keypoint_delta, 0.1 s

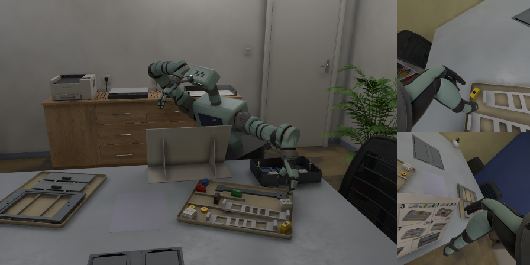R -150 394 1638, 0 100 0, -70 0 -71, 81, tips 13 -10 103, 18 89 104, 3 90 105. L 309 579 1094, -31 95 6, -42 -19 89, 32, tips 12 -9 104, 13 -69 105, 5 -37 62. Base. Camera 742, 0 31 95, 100 0 0

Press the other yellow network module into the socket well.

R500500500 L492529482522511490538505499t500500500i500500500m500500499 B500500500
